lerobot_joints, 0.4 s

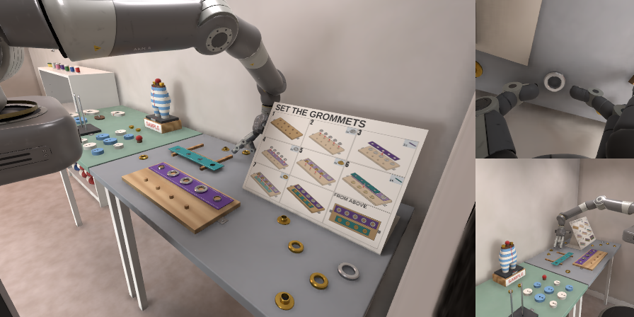R joints 12 79 41 53 -67 72 -110, 778 67 33, 0 0 -100, -41 91 0, 47, tips 0 -36 158, 30 125 157, 0 34 160, -30 125 157. Torso joints 864. Camera 108 -553 435, 59 70 -41, 77 -64 1
{"j1.pos": 12.3, "j2.pos": 78.9, "j3.pos": 41.2, "j4.pos": 53.4, "j5.pos": -67.3, "j6.pos": 72.4, "j7.pos": -109.5, "grip.pos": 31, "thumb_x.pos": 0.0, "thumb_y.pos": -36.3, "thumb_z.pos": 157.6, "index_x.pos": 30.3, "index_y.pos": 124.6, "index_z.pos": 156.7, "middle_x.pos": 0.0, "middle_y.pos": 33.9, "middle_z.pos": 160.2, "ring_x.pos": -30.3, "ring_y.pos": 124.7, "ring_z.pos": 157.1, "t1.pos": 863.8}

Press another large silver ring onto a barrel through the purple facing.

{"j1.pos": 11.8, "j2.pos": 80.3, "j3.pos": 40.8, "j4.pos": 52.3, "j5.pos": -67.2, "j6.pos": 71.7, "j7.pos": -109.3, "grip.pos": 31, "thumb_x.pos": 0.0, "thumb_y.pos": -36.6, "thumb_z.pos": 157.7, "index_x.pos": 30.3, "index_y.pos": 124.0, "index_z.pos": 157.3, "middle_x.pos": 0.0, "middle_y.pos": 34.0, "middle_z.pos": 160.1, "ring_x.pos": -30.3, "ring_y.pos": 124.6, "ring_z.pos": 157.2, "t1.pos": 863.7}
